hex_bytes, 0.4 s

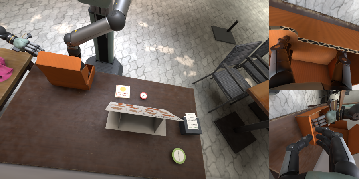R -517 738 603, 82 54 -18, 52 -84 -12, 8, tips 0 -14 145, 23 12 146, 0 12 146, -23 13 147. L -285 864 550, -2 99 -17, 100 3 7, 126, tips 0 76 145, 23 -74 147, 0 -74 147, -23 -74 147. Base. Camera 883, 14 87 47, 99 -16 0

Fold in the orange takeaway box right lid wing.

800800800800800800EDA8008008008008008008008008008008008007D87F7807800800800108800800800800800800800800800800800800800800800
